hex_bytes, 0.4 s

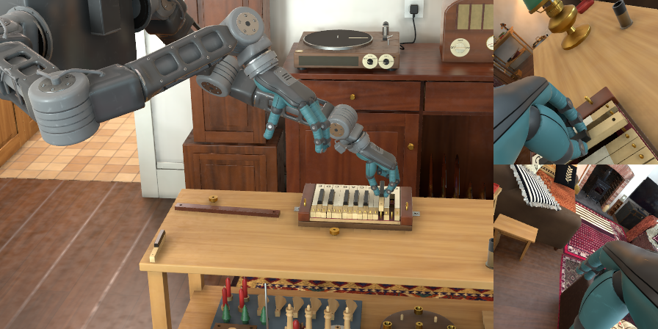R 71 554 1427, 0 100 0, 86 0 -50, 96, tips 15 -12 123, 21 106 124, 4 106 125, -13 107 122. L 325 937 1999, 4 100 6, -98 3 18, 7, tips 15 -36 125, 23 -58 125, 6 -58 125, -10 -43 56. Base. Camera 1019, -2 39 92, 100 4 0

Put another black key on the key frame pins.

80080080080080080000080080080080080080080080080080080080080780683C80E8187FFFFF800800800800800800800800800800800800800800800
